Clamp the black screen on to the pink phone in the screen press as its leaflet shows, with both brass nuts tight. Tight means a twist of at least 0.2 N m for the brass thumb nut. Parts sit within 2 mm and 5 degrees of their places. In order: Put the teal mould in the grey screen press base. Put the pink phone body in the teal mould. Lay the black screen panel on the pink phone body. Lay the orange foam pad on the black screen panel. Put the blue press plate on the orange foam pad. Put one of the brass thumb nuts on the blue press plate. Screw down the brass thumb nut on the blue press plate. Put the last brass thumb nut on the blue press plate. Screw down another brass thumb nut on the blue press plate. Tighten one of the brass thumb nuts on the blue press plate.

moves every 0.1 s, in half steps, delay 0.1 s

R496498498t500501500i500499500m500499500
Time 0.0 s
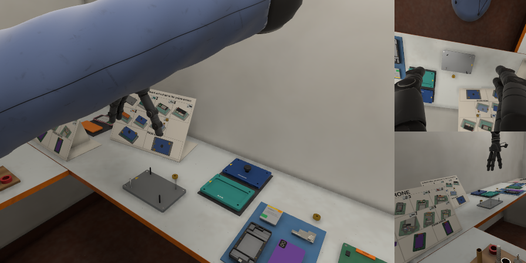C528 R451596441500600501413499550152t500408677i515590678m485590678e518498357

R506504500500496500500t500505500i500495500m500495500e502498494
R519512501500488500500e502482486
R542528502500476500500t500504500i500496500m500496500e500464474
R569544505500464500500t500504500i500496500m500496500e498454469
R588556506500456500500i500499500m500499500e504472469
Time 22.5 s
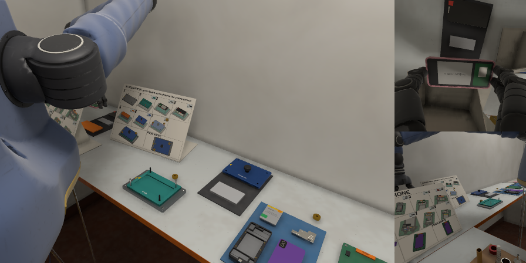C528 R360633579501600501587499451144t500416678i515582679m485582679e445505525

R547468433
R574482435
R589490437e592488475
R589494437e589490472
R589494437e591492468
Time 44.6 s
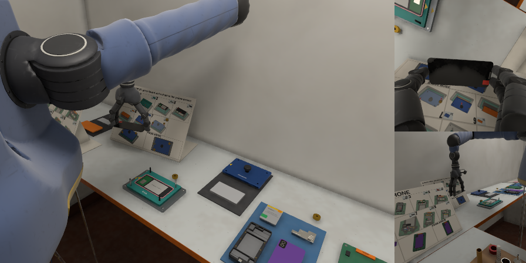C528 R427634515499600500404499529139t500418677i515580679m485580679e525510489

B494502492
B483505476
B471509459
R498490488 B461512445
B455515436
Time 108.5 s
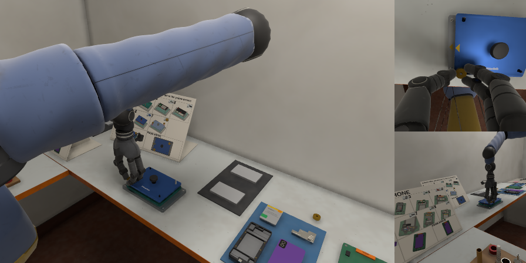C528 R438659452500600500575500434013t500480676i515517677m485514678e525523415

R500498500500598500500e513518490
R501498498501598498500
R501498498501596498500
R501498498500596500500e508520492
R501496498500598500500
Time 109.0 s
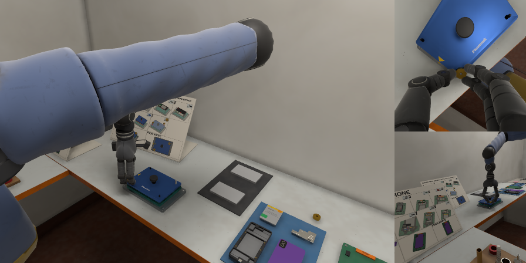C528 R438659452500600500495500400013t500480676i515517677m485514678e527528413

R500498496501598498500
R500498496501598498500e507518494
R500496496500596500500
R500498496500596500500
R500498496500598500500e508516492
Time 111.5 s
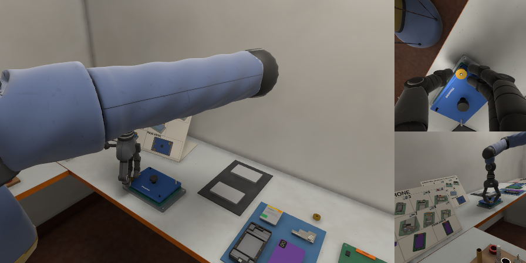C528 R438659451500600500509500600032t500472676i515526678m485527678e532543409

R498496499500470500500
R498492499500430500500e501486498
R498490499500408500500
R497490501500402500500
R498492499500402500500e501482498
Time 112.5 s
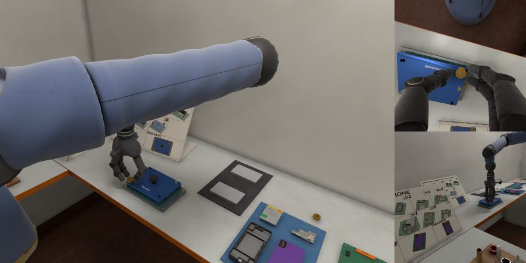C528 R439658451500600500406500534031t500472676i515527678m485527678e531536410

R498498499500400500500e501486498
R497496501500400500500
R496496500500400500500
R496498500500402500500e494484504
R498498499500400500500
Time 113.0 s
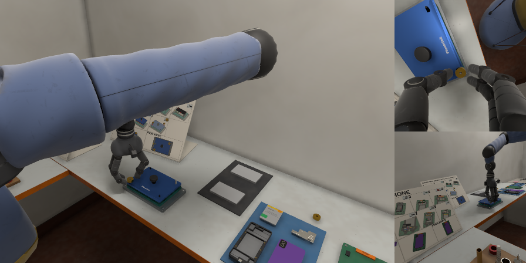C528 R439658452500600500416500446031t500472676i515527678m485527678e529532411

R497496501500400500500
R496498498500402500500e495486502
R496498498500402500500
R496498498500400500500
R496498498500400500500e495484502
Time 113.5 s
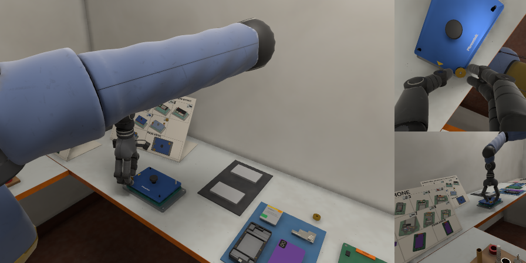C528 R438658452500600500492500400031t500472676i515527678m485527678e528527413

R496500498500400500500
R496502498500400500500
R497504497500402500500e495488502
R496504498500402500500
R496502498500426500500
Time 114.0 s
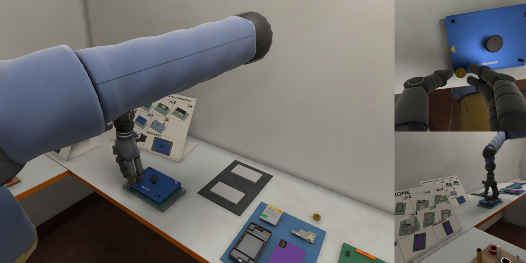C528 R438659452500600500574500433031t500472676i515527678m485527678e525523414

R498500499500464500500
hold
hold
hold
Rt500504500i500496500m500495500
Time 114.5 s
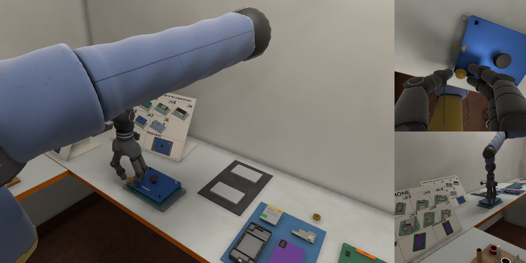C528 R438660452500600501592500462031t500472676i515527678m485527678e525522415

hold
Rt500504500m500495500
Rt500504500i500496500m500495500
Rt500504500i500496500m500495500
Rt500504500m500495500
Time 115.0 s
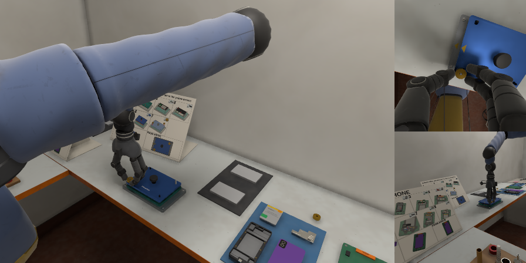C528 R438660452500600501592500461021t500477676i515522678m485520678e525522415

Rt500499500i500496500m500495500
Ri500496501m500495500
R498498499500526500500m500500499
R498498499500566500500t500504499i500500499m500498499e503512497
R497498501500590500500t500508498i500497498m500495498
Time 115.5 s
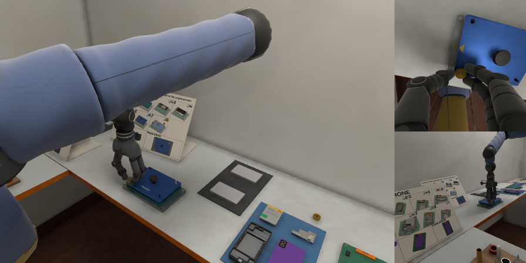C528 R438659452500600500586500449018t500477677i515518679m485517678e525522415

R497498501500598500500t500513496i500494497m500491497
R498498499500600500500i500492497m500491497
R499498497501600498500t500511496m500490497e506518496
R499498497501598498500
R498496499501598498500
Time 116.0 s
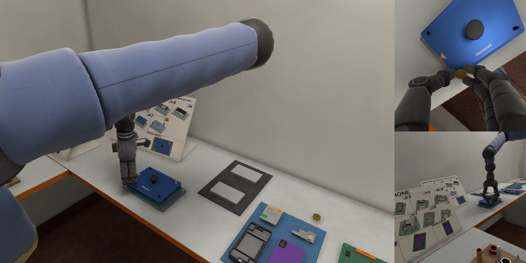C528 R438660452500600500514500401014t500480676i515517677m485515678e527527413

R501498498500598500500e508520492
R499498497500600500500
R499498497500600500500
R499498497500598500500e508518492
R499498497501598498500
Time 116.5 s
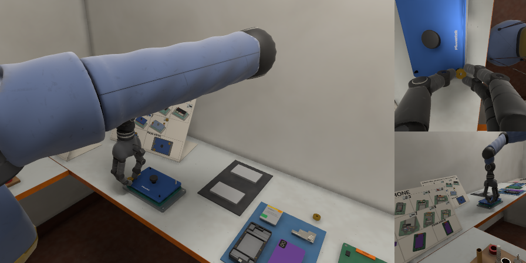C528 R439660452500600500430500429013t500480676i515517677m485515678e529532412

R499498497501598498500
R499498497500600500500
R500498496500600500500e505516493
R498498495500598500500
R497498497500598500500
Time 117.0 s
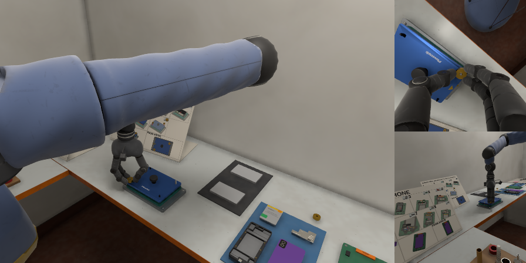C528 R439660452500600501401500512013t500480676i515517677m485516678e530536411

R497498497500600500500e506520496
R497498497501600498500
R495498496501600498500i500494498m500489496
R495498496500598500500e506514496
R497498497500598500500
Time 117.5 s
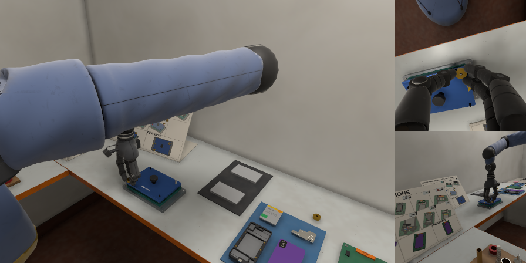C528 R439660451500600501449499586013t500480676i515517677m485516678e531541410

R497498497500598500500m500490496
R496498498500574500500t500505498i500497499m500495498
R496498498500534500500t500499500i500499500m500501500
Rt500498500i500502500m500502500
Rt500497500i500503500m500503500
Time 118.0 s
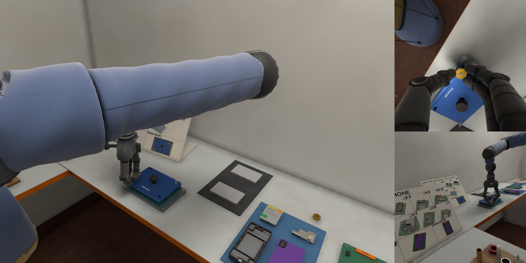C528 R439660451500600501507499600016t500479676i515518678m485517678e532544409

R496498498500500500500t500496500i500504500m500504500
Rt500493500i500508500m500510500
Rt500496500i500506500m500511500
R498498499t500497500m500510500
hold
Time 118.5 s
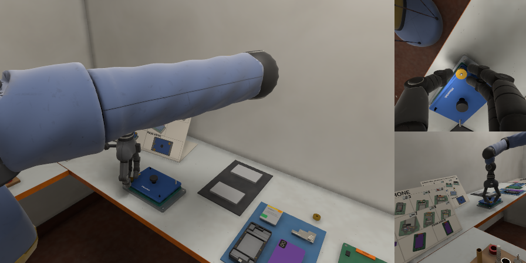C528 R438660451500600501507499600031t500473676i515525678m485526678e532544409

hold
R498496499500476500500m500501500e500490500
R498492499500436500500m500499500
R498490499500410500500m500498500
R498490499500404500500m500497500e501482498
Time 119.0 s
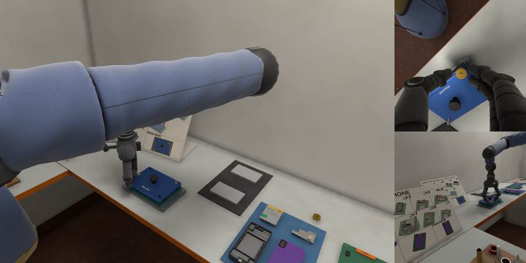C528 R439659451500600501477499597033t500472676i515526678m485529678e532542409

R499492502498404499500e499482502
R499494502498404499500e497484503
R498498499500404500500
R498496499500402500500
R498498499500402500500e497484501
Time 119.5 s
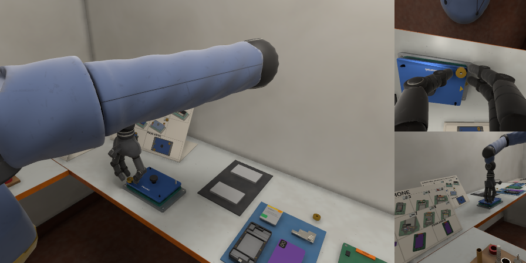C528 R439658451500600500410500543032t500472676i515526678m485527678e531538410

R497496501500402500500
R496498500500404500500
R496496500500404500500e497488501
R497498501500402500500
R497498501500402500500e497486501
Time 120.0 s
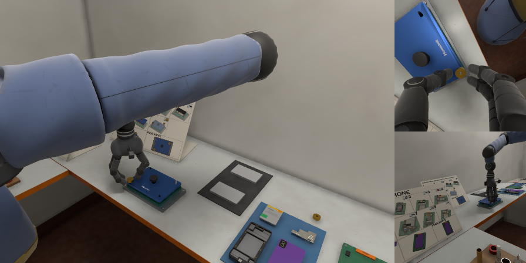C528 R439658452500600500410500456032t500472676i515526678m485527678e530534411

R496498498500402500500
R496496500500404500500e494482504
R496498498500404500500
R498496499500402500500
R496498498500402500500e495486502
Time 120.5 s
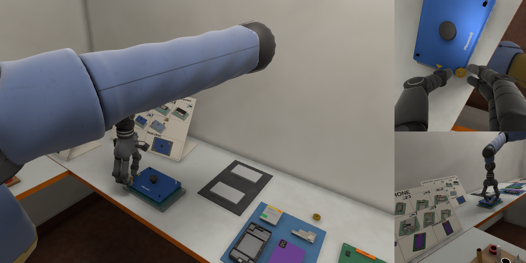C528 R438658452500600500479500402032t500472676i515526678m485527678e528529412

R496498498500404500500
R496500498500404500500
R496500498500404500500e495486502
R496504498500404500500
R497506497500404500500
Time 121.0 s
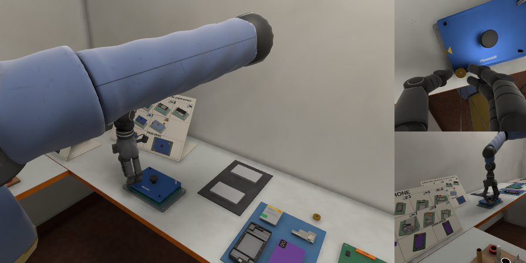C528 R438659452500600500563500422032t500472676i515526678m485527678e526524414

R498502499500428500500
R498500499500466500500
hold
hold
hold
Rt500505500i500496500m500496500
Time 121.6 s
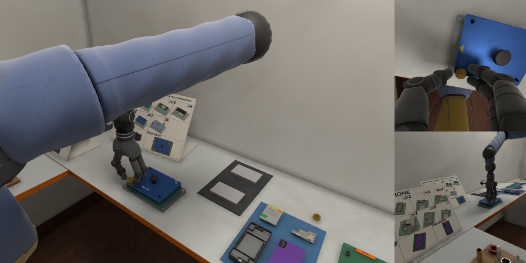C528 R438660452500600500589500454032t500472676i515526678m485527678e525523414

hold
Rm500495500
Rt500505500i500496500m500495500
Rt500505500i500496500m500496500
Rm500496500
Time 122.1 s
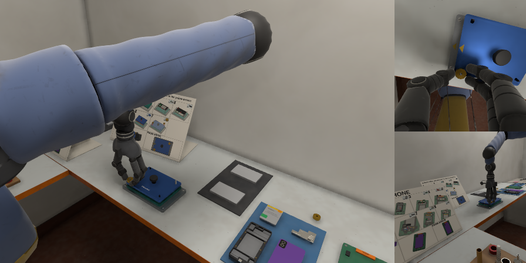C528 R438660452500600500589500454021t500478677i515521678m485521678e525523414

Rt500499500i500496500m500496500
Ri500496500m500496500
Ri500496500m500495500
Rt500501500i500501500m500501500
R496498498500524500500t500506498i500498499m500498499e503500497
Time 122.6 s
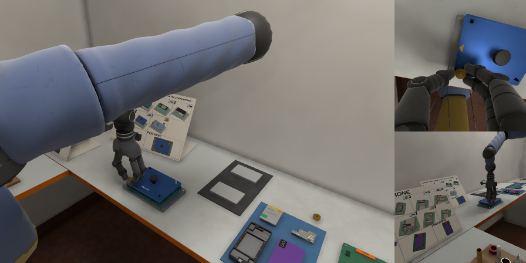C528 R438660452500600500589500454017t500477677i515517678m485517678e526523414

R496498500500562500500t500511496i500495498m500495498
R498496499500588500500t500513495i500492497m500492497
R498496499501598498500m500492497e509520495
R498498499501598498500t500511496i500491497
R498496499500596500500i500492497
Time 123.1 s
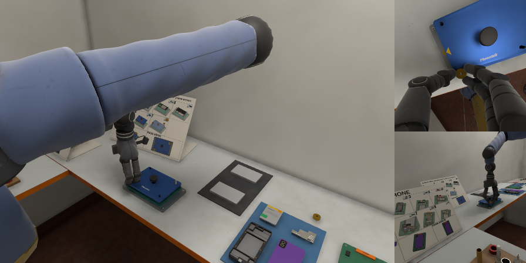C528 R438660452500600500542500409014t500480676i515517678m485516677e526526414

R501496498500596500500e513518488
R501498498501598498500
R499496497501598498500
R499496497500598500500e508518492
R500496496500598500500
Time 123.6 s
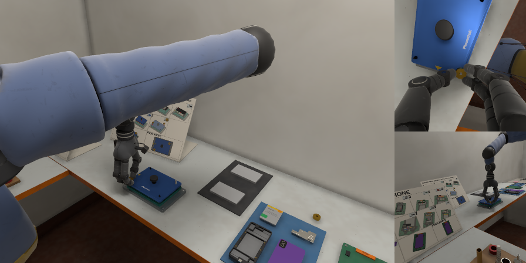C528 R438660452500600501456500410014t500480676i515517677m485515677e528531412

R500496496500596500500
R500496496500596500500e508520490
R498496495500596500500
R498496495501596498500e503512497
R498496495498598499500
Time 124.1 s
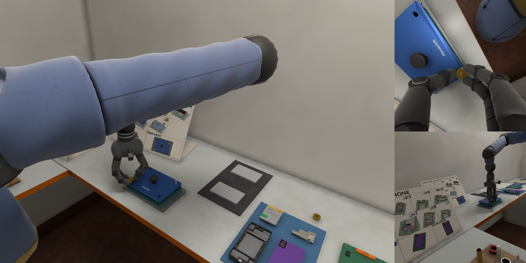C528 R439660452500600501402500478013t500480676i515517677m485515677e530536411

R496498494500598500500
R496496494500598500500
R496496494500596500500e506514496
R495496496500596500500
R495496496500596500500
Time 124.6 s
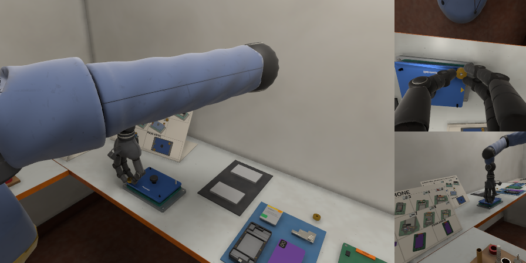C528 R439660452500600501422500563013t500480676i515517677m485516677e531540410

R495496496500596500500e504516495
R495496496500596500500
R494496498500598500500t500509497e501514498
R494496498500574500500t500504499i500496499m500497499
R494496498500534500500t500499500i500501500m500501500
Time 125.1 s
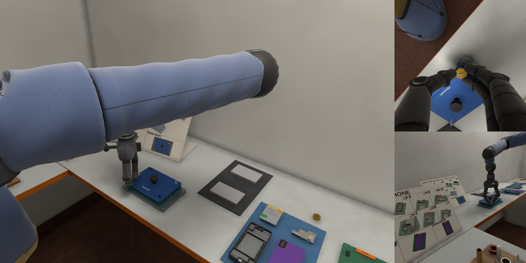C528 R439660451500600500498500600013t500480676i515517677m485516677e532543409

Rt500499500i500502500m500502500
Rt500497500i500503500m500503500
Rt500496500i500504500m500503500
Rt500493500i500507500m500508500
R498498499t500495500m500508500
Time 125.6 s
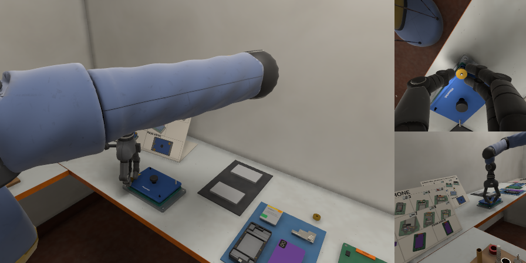C528 R438659451500600500506500600022t500476677i515521678m485520678e532544409

hold
Rm500502500
hold
R498496499500476500500
R498492499500436500500
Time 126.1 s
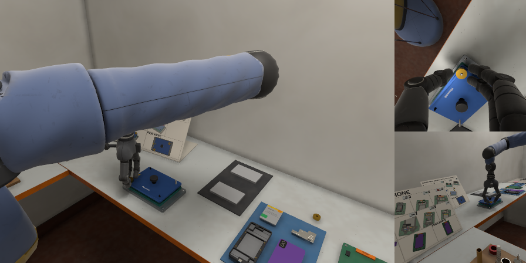C528 R439660451500600500504500600032t500472677i515526678m485527678e532544409

R498490499500410500500
R498490499500402500500
R498492499500402500500e497476501
R499494502500402500500e494472504
R497496501500402500500
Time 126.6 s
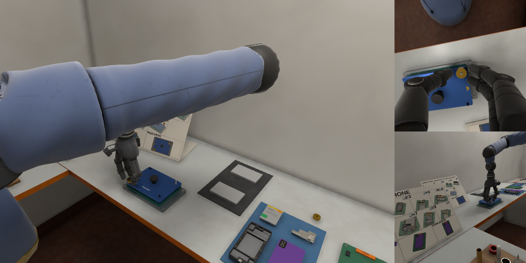C528 R439658451500600500429499571032t500472677i515526678m485527678e532540409

R499496502500402500500
R498500499500402500500e497486501
R497496501500402500500
R496496500500404500500
R496498500500402500500e500488500
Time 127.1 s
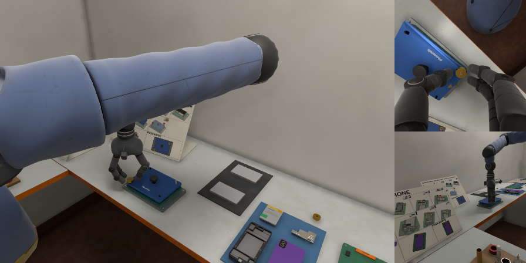C528 R439658452500600500401500488032t500472677i515526678m485527678e531535410

R497498501500402500500
R496496500500402500500
R496498498500402500500e497486501
R496498498500402500500
R496496498500404500500
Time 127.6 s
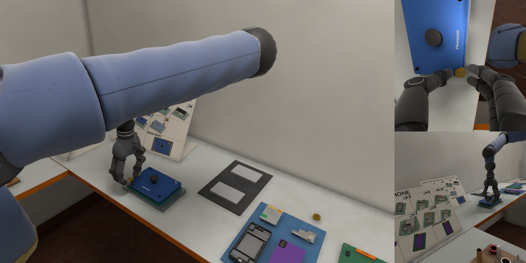C528 R439658452500600500448500415032t500472677i515526678m485527678e529531412

R498496499500404500500e495484502
R498498499500402500500
R496498498500402500500e497484501
R494500498500402500500
R496502498500402500500e494486504
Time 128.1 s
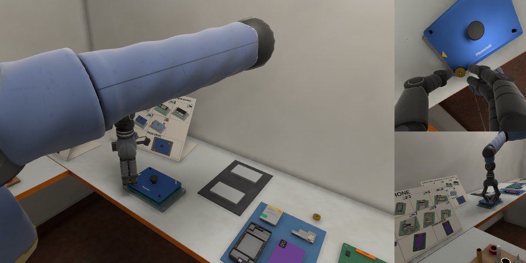C528 R438658452500600500535500406032t500472677i515526678m485527678e527527413

R496504498500402500500
R496504498500404500500
R499504497500428500500e495492502
R498500499500466500500
hold
